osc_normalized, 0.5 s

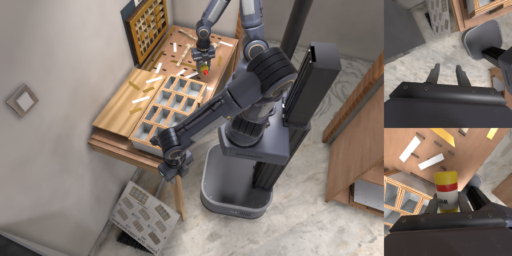R 294 -231 946, -3 8 -100, -91 -42 0, 43. L 279 425 1052, 0 -1 -100, -58 -81 1, 40. Base. Camera 151 770 1879, 12 -55 -83, -98 -19 -2

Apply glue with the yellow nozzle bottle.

[0.146, 0.079, 0.092, -0.147, -0.100, 0.541, 0.35, 0.002, 0.000, -0.001, 0.000, 0.000, 0.000, 0.28, 0.000, 0.000, 0.000]
